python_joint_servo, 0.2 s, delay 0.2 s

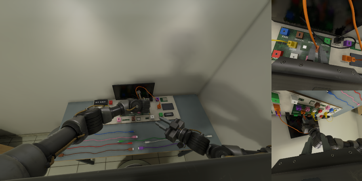R joints 9 57 -78 129 30 -20 -154, 364 -163 222, 70 61 -37, -66 75 -1, 29. L joints 45 -8 -84 55 -19 -62 100, 577 -85 80, 59 -1 -81, -1 -100 0, 11. Torso joints 918. Base. Head -5 52. Camera 125 -7 827, 61 -5 -79, -9 -100 0
right.servo_j([0.159, 0.987, -1.363, 2.252, 0.516, -0.351, -2.690])
right.gripper.move(0.029)
left.servo_j([0.794, -0.141, -1.463, 0.957, -0.328, -1.085, 1.750])
left.gripper.move(0.011)
torso.move(0.918)
base.move(0.000, 0.000, 0.000)
head.move(-0.086, 0.906)

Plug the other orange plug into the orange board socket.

left.servo_j([0.788, -0.151, -1.483, 0.911, -0.307, -1.043, 1.737])
left.gripper.move(0.000)
